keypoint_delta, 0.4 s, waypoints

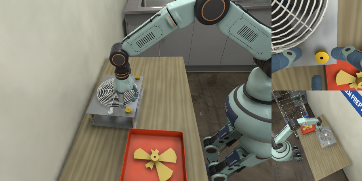R -88 600 617, 0 100 0, 72 0 -70, 51, tips 0 -34 147, 29 17 146, -29 17 146. Base. Camera 1563, -5 65 75, 100 7 0

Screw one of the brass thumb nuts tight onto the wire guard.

R508507482482501482518501520i500500500m500499500 B500500500
